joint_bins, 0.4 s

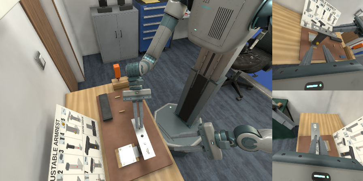R joints 25 4 -32 105 -144 77 -20, 610 106 251, 35 67 -66, 88 -47 0, 10. L joints 35 72 -76 122 20 -16 -96, 513 254 213, 57 -58 -58, -21 -79 57, 43. Torso joints 907. Base. Camera 782 344 809, -37 -56 -74, -83 56 -1

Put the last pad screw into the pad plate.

128 128 128 127 129 128 128 0 128 128 128 128 128 128 128 86 128 128 128 128
